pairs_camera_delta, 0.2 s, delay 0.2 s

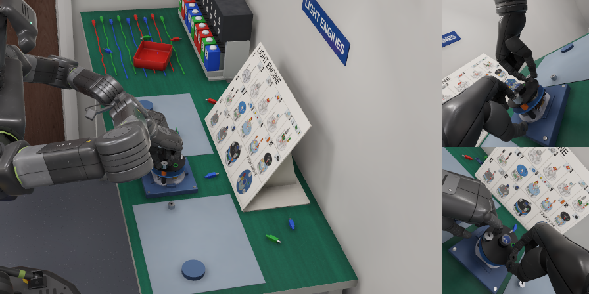R -148 41 1845, -7 79 61, 88 -23 40, 5, tips 16 33 124, 16 60 125, 6 45 64, -10 42 57, -22 41 52. L -171 12 1922, 38 87 30, -74 10 67, 29, tips 15 -16 124, 15 -77 125, 6 -44 74, -10 -40 66, -21 -39 60. Base. Camera 1246, 8 -79 -60

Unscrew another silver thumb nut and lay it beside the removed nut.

R: position x=+1 y=+0 z=+0 rotation rx=+0.0 ry=+0.1 rz=+0.4 grip=-5 thumb thumb_x=-1 thumb_y=+5 thumb_z=-1 index index_x=+0 index_y=-5 index_z=-1 middle middle_x=+0 middle_y=+0 middle_z=+0 ring ring_x=-1 ring_y=+1 ring_z=-1 little little_x=+0 little_y=+0 little_z=-1 | L: position x=-1 y=+2 z=+3 rotation rx=+0.2 ry=-0.4 rz=+0.4 grip=-2 thumb thumb_x=+0 thumb_y=+0 thumb_z=+0 index index_x=+1 index_y=+4 index_z=-1 middle middle_x=+0 middle_y=+0 middle_z=+1 ring ring_x=+0 ring_y=+1 ring_z=+0 little little_x=+0 little_y=-1 little_z=+0 | base forward=+0 left=+0 turn_left=+0.0
